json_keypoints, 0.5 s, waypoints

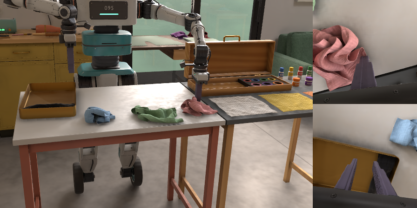R 450 -226 181, 1 0 -100, 100 1 1, 40. L 576 364 14, 0 0 -100, -99 14 0, 0. Base. Camera 2111 -300 618, -90 27 -35, 27 96 3
{"right": {"points": [449.4, -226.5, 301.2, 420.1, -226.8, 181.1, 480.4, -225.9, 181.4]}, "left": {"points": [576.2, 363.6, 133.7, 566.0, 364.9, 13.8, 585.8, 362.1, 13.7]}, "base": [0.0, 0.0, 0.000]}

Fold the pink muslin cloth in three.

{"right": {"points": [449.8, -226.3, 301.1, 420.7, -226.6, 181.0, 480.4, -225.7, 181.3]}, "left": {"points": [574.6, 364.0, 140.4, 555.1, 366.8, 20.4, 593.7, 361.3, 20.4]}}
